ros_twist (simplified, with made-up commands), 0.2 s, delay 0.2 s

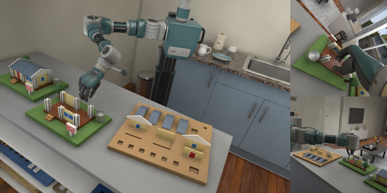R 506 -442 988, -7 -22 -97, 86 -50 5, 19, tips 15 30 125, 24 63 126, 7 64 126, -10 40 66, -21 39 60. Base. Camera 1323 -265 1538, -85 9 -53, 1 99 15

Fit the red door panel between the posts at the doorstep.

twist: {linear: {x: 0.096, y: 0.223, z: -0.009}, angular: {x: 0.07, y: -0.02, z: 0.08}}
gripper: {position: 0.019}
thumb: {thumb_x: 0.000, thumb_y: 0.000, thumb_z: 0.000}
index: {index_x: 0.000, index_y: 0.000, index_z: 0.000}
middle: {middle_x: 0.000, middle_y: 0.000, middle_z: 0.000}
ring: {ring_x: 0.000, ring_y: 0.000, ring_z: 0.000}
little: {little_x: 0.000, little_y: 0.000, little_z: 0.000}
cmd_vel: {linear: {x: 0.000, y: 0.000}, angular: {z: 0.00}}
